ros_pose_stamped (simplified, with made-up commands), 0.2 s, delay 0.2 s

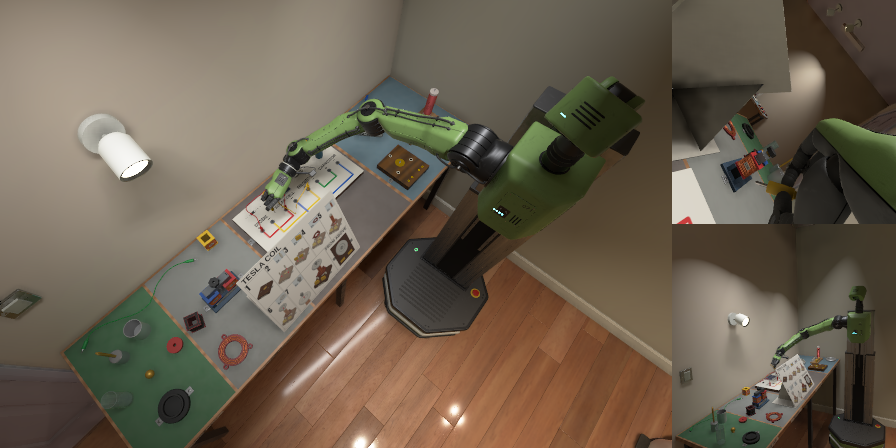R 445 -632 162, 61 -18 -77, 75 41 51, 0, tips 18 35 106, 19 55 108, 7 45 62, -10 43 55. Base. Camera 740 -79 1238, -34 -28 -90, -65 76 1
pose: {position: {x: 0.4450, y: -0.6323, z: 0.1619}, orientation: {x: 0.530, y: 0.777, z: 0.107, w: 0.323}}
gripper: {position: 0.0002}
thumb: {thumb_x: 0.0184, thumb_y: 0.0349, thumb_z: 0.1060}
index: {index_x: 0.0186, index_y: 0.0554, index_z: 0.1077}
middle: {middle_x: 0.0067, middle_y: 0.0448, middle_z: 0.0621}
ring: {ring_x: -0.0100, ring_y: 0.0433, ring_z: 0.0554}
base: {forward: 0.0000, left: 0.0000, turn_left: 0.000}

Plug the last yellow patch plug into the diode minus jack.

pose: {position: {x: 0.4423, y: -0.6315, z: 0.1633}, orientation: {x: 0.530, y: 0.776, z: 0.108, w: 0.324}}
gripper: {position: 0.0000}
thumb: {thumb_x: 0.0193, thumb_y: 0.0439, thumb_z: 0.1020}
index: {index_x: 0.0202, index_y: 0.0464, index_z: 0.1027}
middle: {middle_x: 0.0067, middle_y: 0.0446, middle_z: 0.0626}
ring: {ring_x: -0.0099, ring_y: 0.0426, ring_z: 0.0558}
base: {forward: -0.0237, left: 0.0008, turn_left: -0.064}
